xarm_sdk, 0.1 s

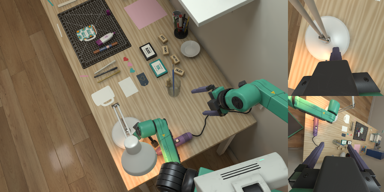R 369 177 423, 15 55 -82, 56 64 53, 80. L 296 442 37, 14 32 -94, 91 -41 0, 0. Camera -66 151 1423, 36 21 -91, 31 -95 -10
right.set_servo_cartesian([369.1, 177.5, 423.0, 147.3, -12.3, 146.4])
right.set_gripper_position(850)
left.set_servo_cartesian([296.4, 441.7, 36.6, 179.9, -20.6, 65.8])
left.set_gripper_position(0)

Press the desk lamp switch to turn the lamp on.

right.set_servo_cartesian([369.3, 177.8, 422.8, 147.4, -12.3, 146.3])
left.set_servo_cartesian([296.5, 441.8, 40.6, 180.0, -20.4, 65.8])
